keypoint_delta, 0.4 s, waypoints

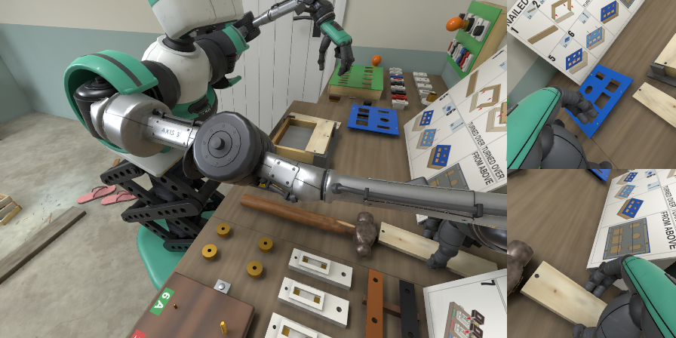R 301 367 239, -1 100 1, 49 0 87, 43, tips 15 18 124, 23 75 125, 6 76 125, -10 41 60, -22 40 54. L 254 241 830, 0 100 0, -70 0 71, 58, tips 15 -10 124, 24 -84 126, 7 -83 125, -10 -40 66, -21 -39 59. Base. Camera 1185, -1 62 78, 100 2 0

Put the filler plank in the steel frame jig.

R492455503508500513493500488t500506499i500497499m500497499r500501498l500501499 L500500500497500504503500497t500501500i500501500m500501500r500500500l500500500 B500500500
